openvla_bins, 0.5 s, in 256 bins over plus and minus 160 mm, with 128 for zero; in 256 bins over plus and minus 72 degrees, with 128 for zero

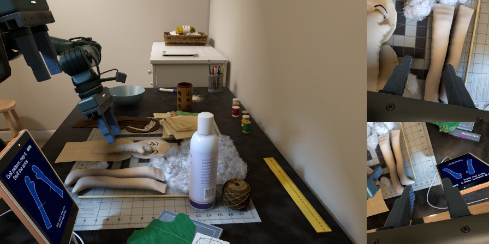R -235 -90 485, 25 89 38, 2 39 -92, 42. L -189 33 754, 36 88 32, -4 36 -93, 46. Camera 450, 1 -92 -39

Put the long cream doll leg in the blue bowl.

128 128 128 128 128 128 97 129 147 118 128 128 128 107
